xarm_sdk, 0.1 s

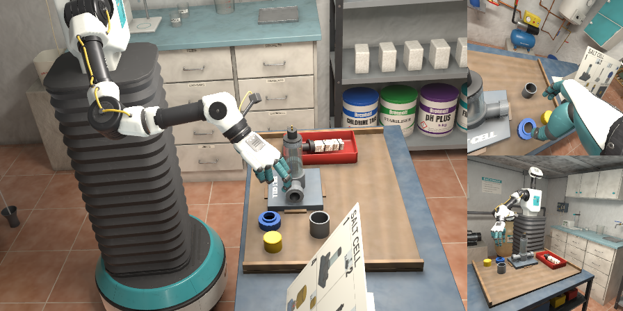R 484 -600 159, 13 6 -99, 71 -71 5, 72, tips 15 4 125, 23 90 126, 6 91 125, -10 40 66, -21 39 59. Base. Camera 439 -1656 949, -3 83 -56, 99 -2 -10
arm.set_servo_cartesian([484.0, -600.2, 159.1, 176.9, -7.6, 45.4])
arm.set_gripper_position(634)
arm.move_thumb(15.1, 3.7, 124.9)
arm.move_index(23.3, 89.9, 125.8)
arm.move_middle(6.0, 90.7, 125.2)
arm.move_ring(-9.7, 40.2, 66.3)
arm.move_little(-20.9, 38.7, 59.2)
base.move(0.0, 0.0, 0.0)

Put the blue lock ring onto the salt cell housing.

arm.set_servo_cartesian([473.2, -600.5, 129.2, 178.8, -2.2, 51.2])
arm.move_thumb(15.2, 3.3, 124.9)
arm.move_index(23.4, 89.7, 125.7)
arm.move_middle(6.0, 90.0, 125.8)
arm.move_ring(-9.7, 40.2, 66.5)
arm.move_little(-21.2, 38.7, 58.5)
base.move(0.0, 0.2, 0.0)
